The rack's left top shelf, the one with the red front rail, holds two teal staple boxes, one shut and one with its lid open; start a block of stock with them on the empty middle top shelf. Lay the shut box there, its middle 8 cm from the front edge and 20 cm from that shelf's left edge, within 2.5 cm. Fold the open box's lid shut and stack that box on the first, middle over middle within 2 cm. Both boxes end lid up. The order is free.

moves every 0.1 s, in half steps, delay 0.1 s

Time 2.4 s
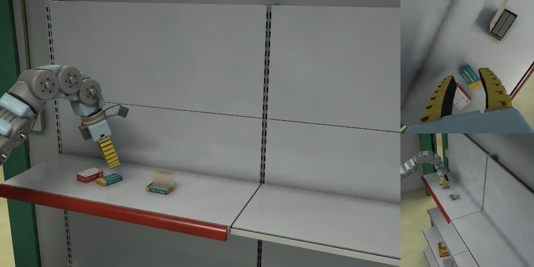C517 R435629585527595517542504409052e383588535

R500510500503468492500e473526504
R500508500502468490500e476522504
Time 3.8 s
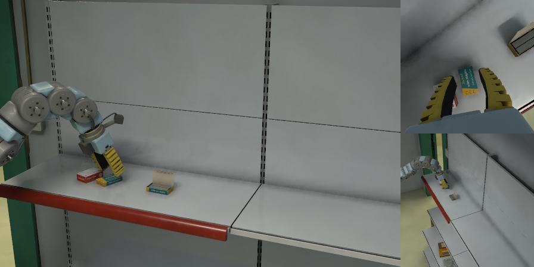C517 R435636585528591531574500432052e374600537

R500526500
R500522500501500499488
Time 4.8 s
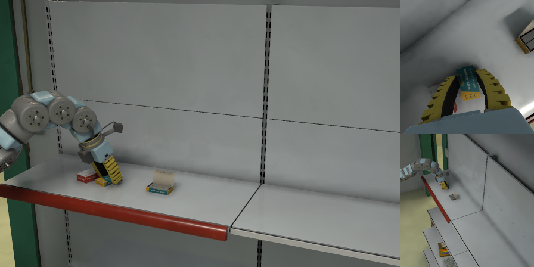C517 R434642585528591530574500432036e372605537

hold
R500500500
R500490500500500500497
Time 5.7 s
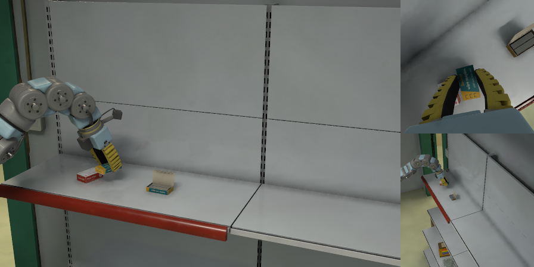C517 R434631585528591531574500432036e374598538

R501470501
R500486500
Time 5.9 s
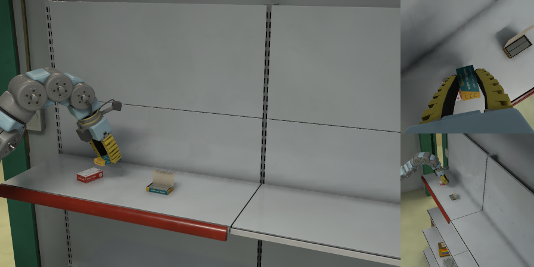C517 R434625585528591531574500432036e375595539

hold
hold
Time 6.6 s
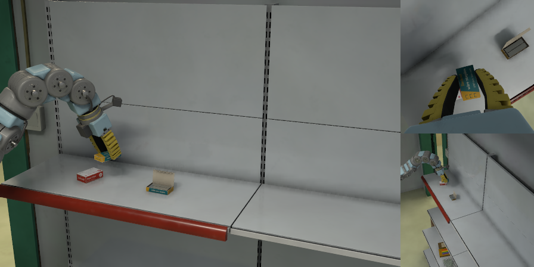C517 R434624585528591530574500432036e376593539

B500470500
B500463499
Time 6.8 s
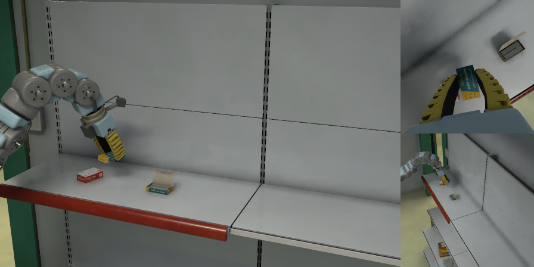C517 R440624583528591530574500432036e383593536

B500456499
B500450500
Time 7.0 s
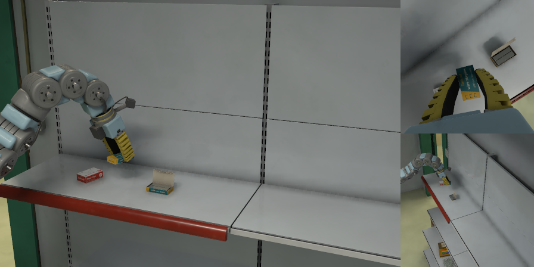C517 R446624580528591530573500432036e388593534

B500445500
B500440499
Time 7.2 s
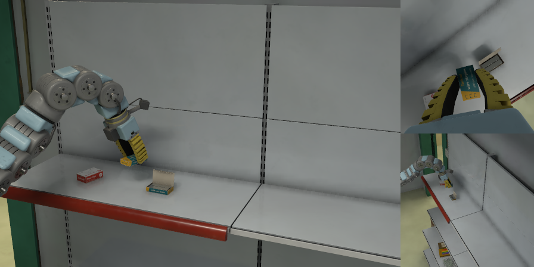C517 R460624575528591530573500432036e404593528

B500436499
B500434500
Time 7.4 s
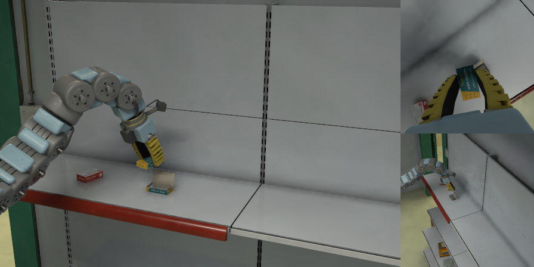C517 R469624571528591530573500432036e410593525

B500432500
B500432499
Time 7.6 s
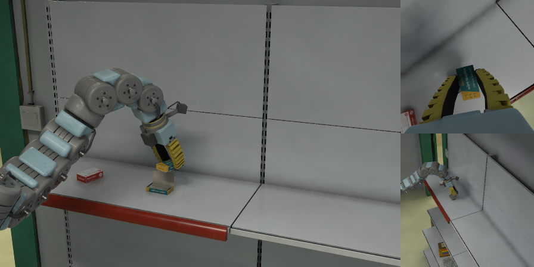C517 R483624566528591530573500432036e424593519

B500433499
B500435499
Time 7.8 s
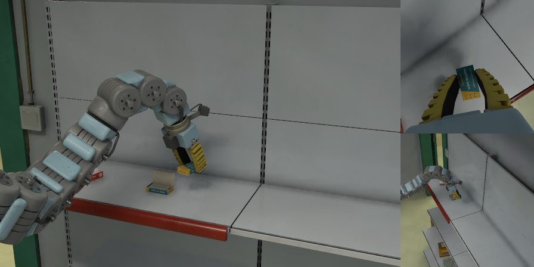C517 R498624560528591530573500432036e439593514

B500437500
B500441500
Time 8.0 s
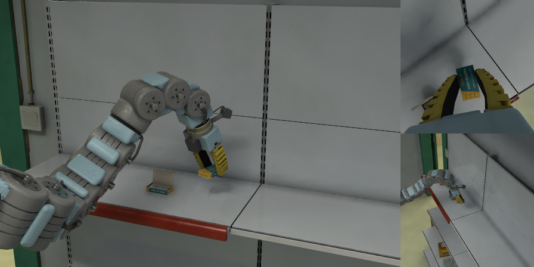C517 R512624554528591530573500432036e453593508

B500446499
B501451499
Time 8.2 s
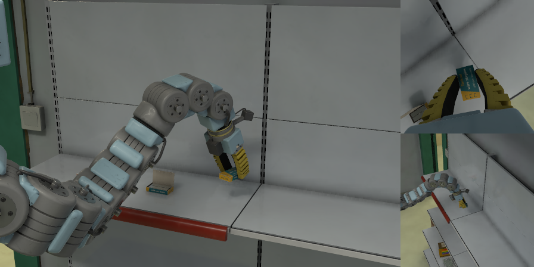C517 R527624548528591530573500432036e471593501

B501457500
B500465500
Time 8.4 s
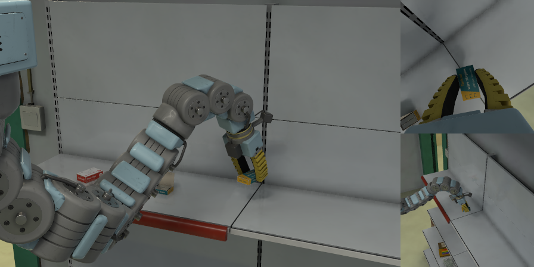C517 R535624545528591530573500432036e476593499

B500473500
B500481500
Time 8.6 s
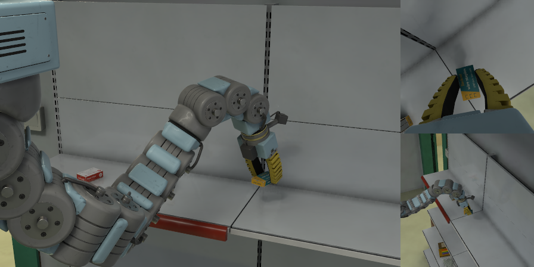C517 R544624541528591530573500432036e486593495

B500490500
hold
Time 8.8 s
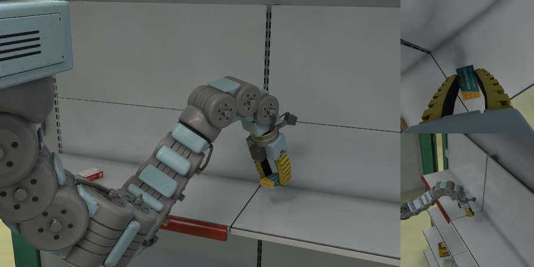C517 R547624540528591530573500432036e488593494

hold
hold
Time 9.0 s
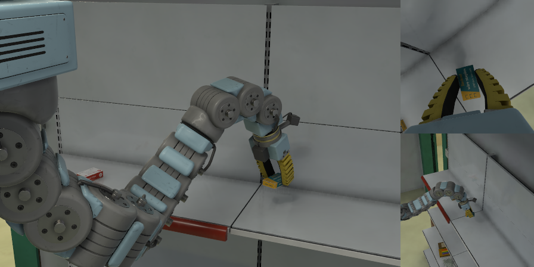C517 R548624540528591530573500432036e489593494

hold
hold
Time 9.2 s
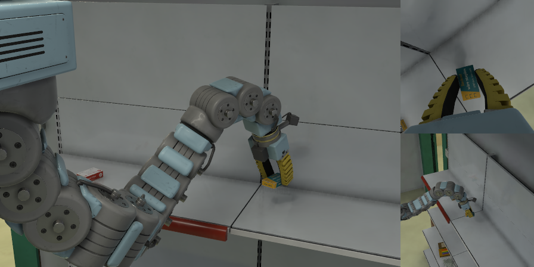C517 R547624540528591530573500432036e488593494

R510504490500496500500
R523512478500490500500
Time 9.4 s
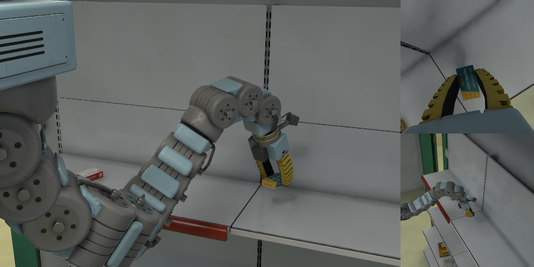C517 R548624540528591530574500432036e488593494

R537520461500484500500
R550526448500478500500
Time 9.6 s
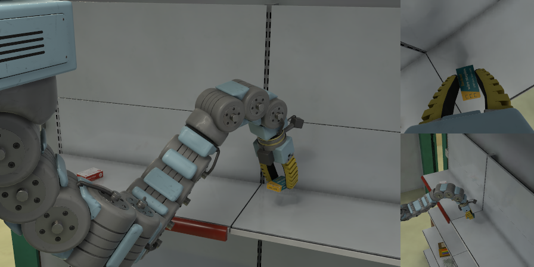C517 R551625536526591532577500436036e491594492

R559532440500472500500
R562532437500470500500
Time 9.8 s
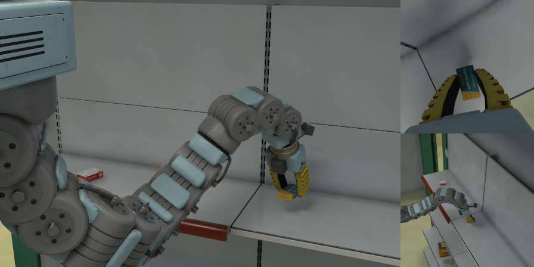C517 R559630528522591534584500446036e500598484

R559532440501470499500
R552532450503474500500
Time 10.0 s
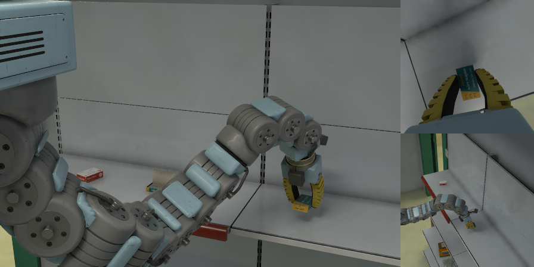C517 R565634522518591537590500456036e508600476

R533536468501484501500e536510448
R514536486500494500500e507512476
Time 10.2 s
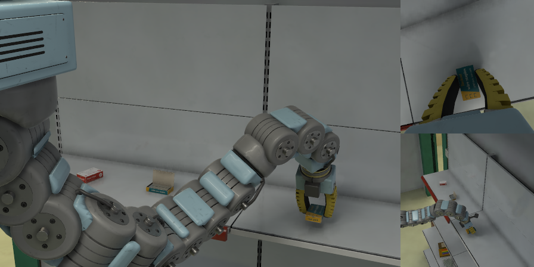C517 R570638518515591538593500462036e513601470

R503528497
R500518500501500499516
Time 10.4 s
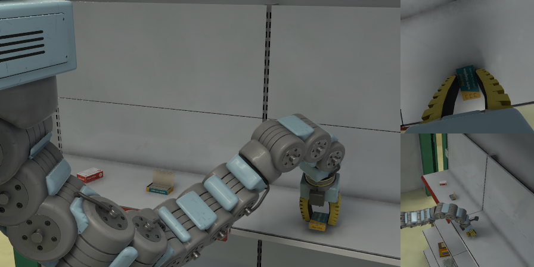C517 R570641517515591538593500463036e513602469

R500508500
hold
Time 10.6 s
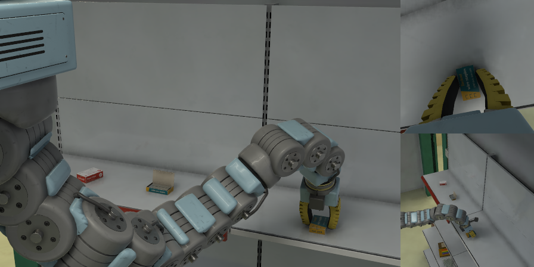C517 R570642517515591539593500463044e513604469

hold
hold
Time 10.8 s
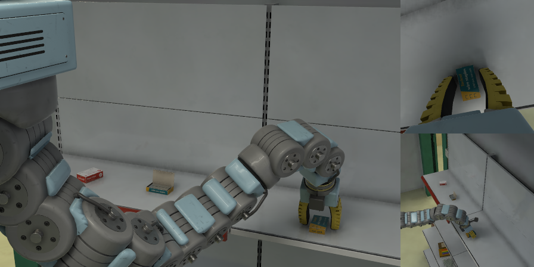C517 R570642517515591539593500463051e512604469

hold
R500484500
R497466503500500500494
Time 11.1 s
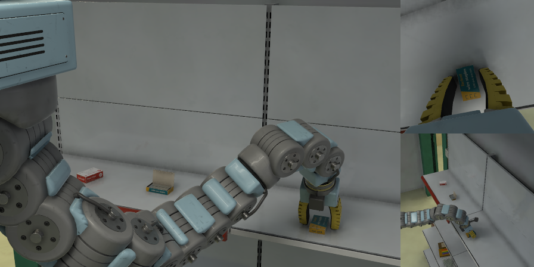C517 R570642517515591539593500463051e512604469

R486452522
R468446542499502501484
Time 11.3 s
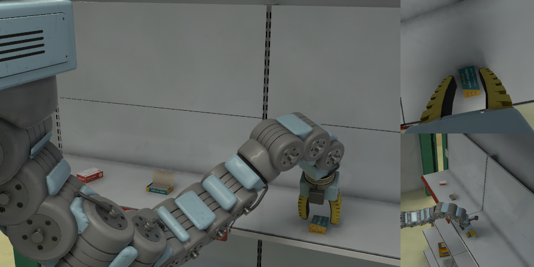C517 R569637518515591539593500463051e512602470

R453452563
R441468571500502500474
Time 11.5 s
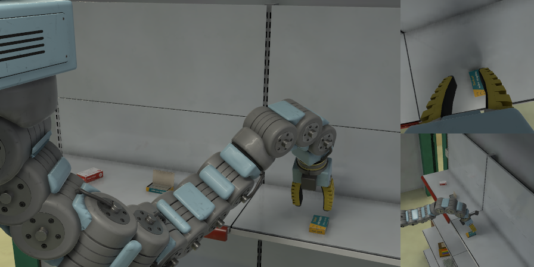C517 R565631524516591538593500462051e511598473

R433476574e453478546
R430478574499502501481
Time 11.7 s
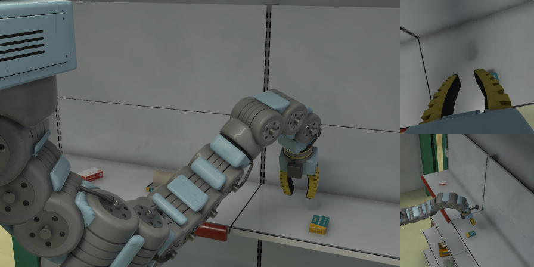C517 R556627534516591538592500462026e504594481

R427486571
R421494571500502500490
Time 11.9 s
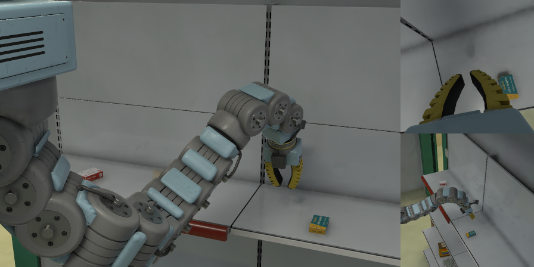C517 R548625542516591538592500461015e498592486

R420500564
R416498563500502500494
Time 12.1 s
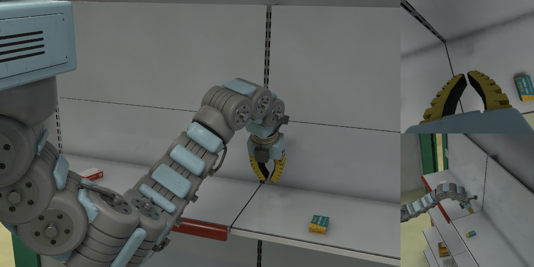C517 R541625548516591537592500460005e494592489

R412500558
R410502554499502501500
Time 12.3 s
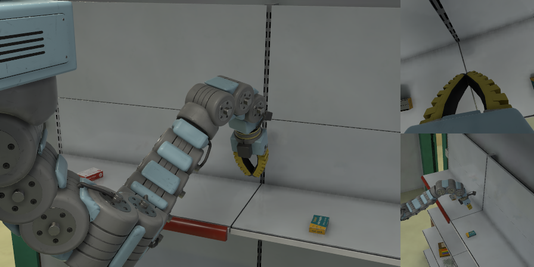C517 R531625555516591537591500460000e487591493

R408502548
R408500546
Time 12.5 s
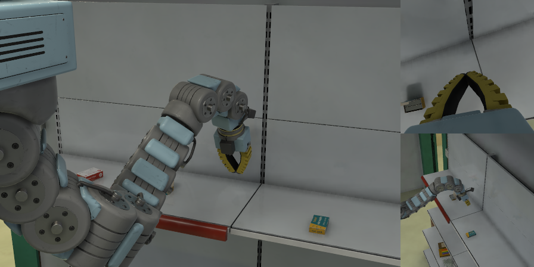C517 R521625560516592537591500459000e479591497

R403502541500502500500
R403500538
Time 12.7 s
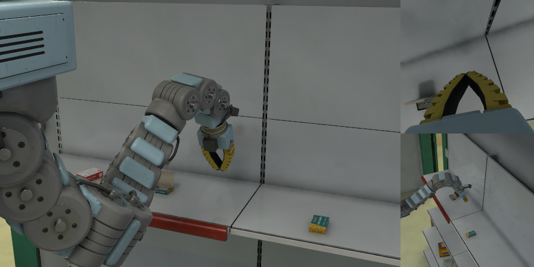C517 R511625565516592537591500459000e471591501

R401500533499502499500
R403498530499502499500
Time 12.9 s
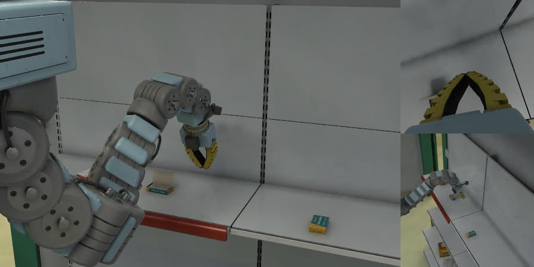C517 R500625569517592537591500458000e461592504

R409500524500502500500
R418500519
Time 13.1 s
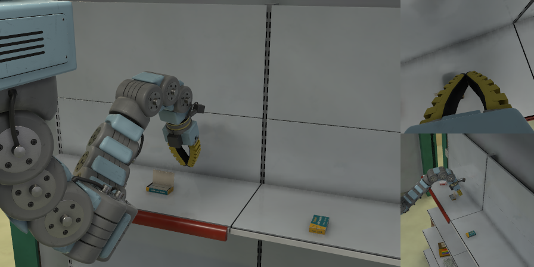C517 R486625573517592536590500457000e447592507

R433500515e442510515
R452500511e457514519
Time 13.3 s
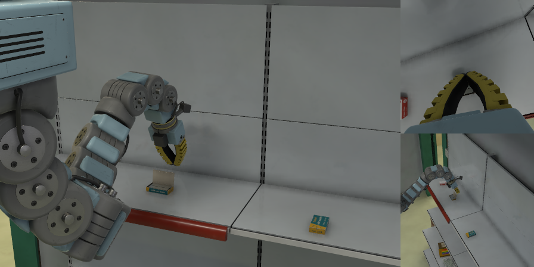C517 R480625574517592536590500457000e444592507

R473498507500502500500e476508512
hold
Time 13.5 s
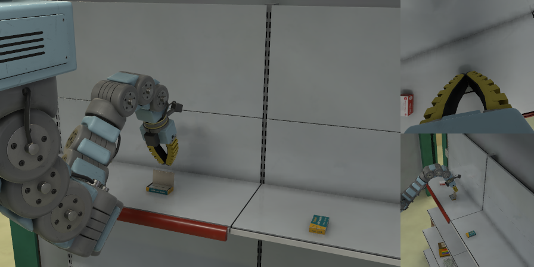C517 R475625575517592536590500457000e438594509

hold
hold
R503508511500498500500
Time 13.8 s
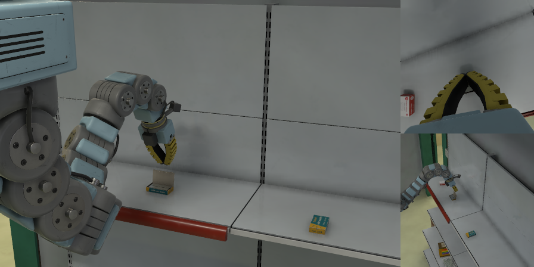C517 R475625575518592536590500456000e437594510

R505518520500496500500
R508524523500496500500
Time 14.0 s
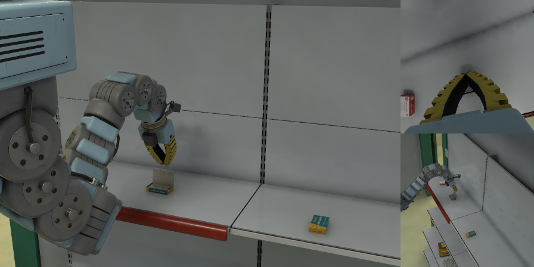C517 R475627577517592536590500457000e440595511

R507526521
R503526509
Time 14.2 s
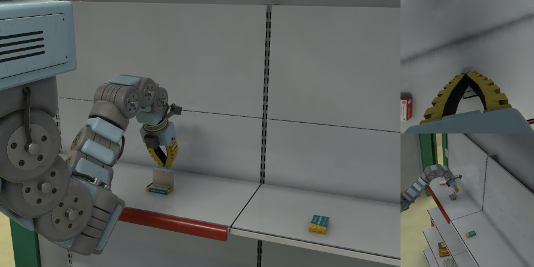C517 R476629579517592536591500458000e441596511

R496526493500498500500
R490516482
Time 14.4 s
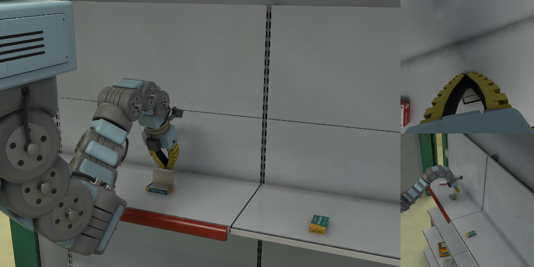C517 R476632580517592536591500458000e441598511

R489504474e466518497
R489502472
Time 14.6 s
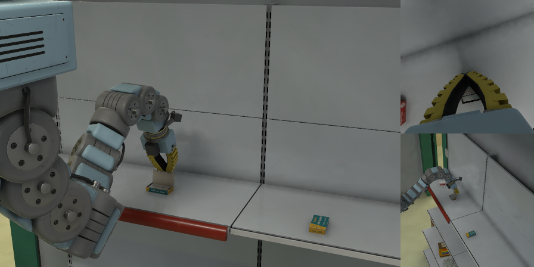C517 R475633578517592536591500459000e439599510

R488508473
R489514477
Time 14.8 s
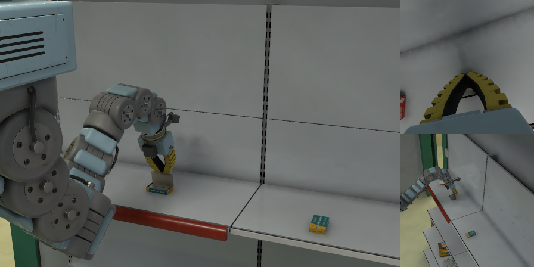C517 R474634574516592537591500459000e434602509

R489518480
R495518486
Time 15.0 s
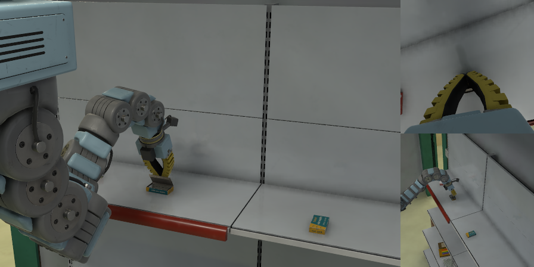C517 R472635572516592536591500459000e432602508

R497518491
R497518494
